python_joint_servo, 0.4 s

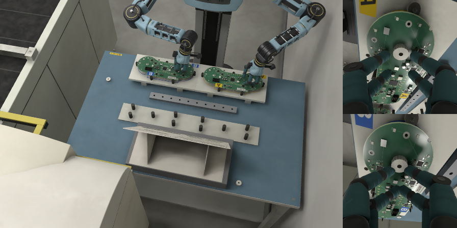R joints 69 29 -84 108 65 -103 62, 416 -101 78, 6 -22 -97, 96 27 0, 12, tips 18 -14 130, 19 14 130, -19 5 127, -19 -5 127. L joints 44 73 -55 119 82 -76 -123, 410 259 79, 6 -22 -97, 96 27 0, 30, tips 18 24 131, 19 -23 131, -19 -23 131, -19 23 131. Torso joints 739. Base. Camera 1506 157 1526, -49 -14 -86, -23 97 -3
right.servo_j([1.212, 0.502, -1.461, 1.885, 1.137, -1.805, 1.077])
right.gripper.move(0.012)
right.move_thumb(0.018, -0.014, 0.130)
right.move_index(0.019, 0.014, 0.130)
right.move_middle(-0.019, 0.005, 0.127)
right.move_ring(-0.019, -0.005, 0.127)
left.servo_j([0.767, 1.280, -0.965, 2.079, 1.429, -1.329, -2.151])
left.gripper.move(0.030)
left.move_thumb(0.018, 0.024, 0.131)
left.move_index(0.019, -0.023, 0.131)
left.move_middle(-0.019, -0.023, 0.131)
left.move_ring(-0.019, 0.023, 0.131)
torso.move(0.739)
base.move(0.000, 0.000, 0.000)

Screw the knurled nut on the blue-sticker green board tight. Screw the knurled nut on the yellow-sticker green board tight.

right.servo_j([1.214, 0.494, -1.459, 1.885, 1.145, -1.809, 1.079])
right.gripper.move(0.020)
right.move_thumb(0.017, -0.019, 0.130)
right.move_index(0.019, 0.019, 0.131)
right.move_middle(-0.019, 0.010, 0.127)
right.move_ring(-0.019, -0.010, 0.127)
left.servo_j([0.768, 1.280, -0.963, 2.079, 1.431, -1.330, -2.151])
left.gripper.move(0.044)
left.move_thumb(0.019, 0.031, 0.131)
left.move_index(0.019, -0.029, 0.131)
left.move_middle(-0.019, -0.029, 0.131)
left.move_ring(-0.019, 0.029, 0.131)
